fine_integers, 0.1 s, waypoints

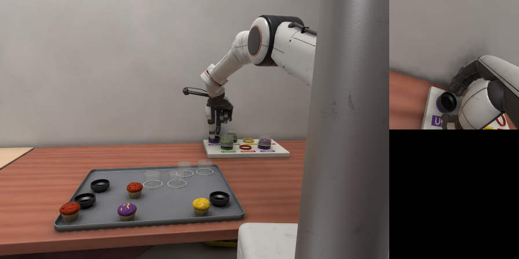R 930 191 868, 10 -2 -99, 97 -20 10, 53, tips 22 28 176, 34 103 178, 9 103 178, -14 59 85, -31 57 76. Base. Camera -215 249 1143, 97 2 -22, 3 -100 0
93020,19114,86770,23724,19362,970,5350,2178,2807,17642,3411,10299,17795,916,10274,17765,-1369,5856,8458,-3092,5740,7565,0,0,0

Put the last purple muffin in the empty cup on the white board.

89265,20592,88659,23685,19402,906,5349,2208,2846,17642,3410,10378,17794,913,10325,17762,-1469,5856,8958,-2992,5440,8065,-26,38,-1
